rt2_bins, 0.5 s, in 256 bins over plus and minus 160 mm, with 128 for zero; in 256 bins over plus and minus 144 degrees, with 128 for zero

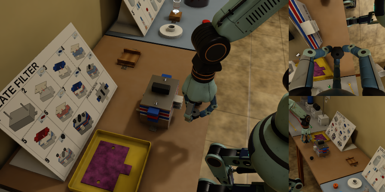R 245 133 121, 1 0 -100, -78 63 -1, 30, tips 0 -22 146, 21 12 146, -20 11 146. Camera 177 647 707, 29 -63 -72, -91 -42 0

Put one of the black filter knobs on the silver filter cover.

0 201 127 150 128 128 158 228 128 128 128 128 128 128 128 128 128
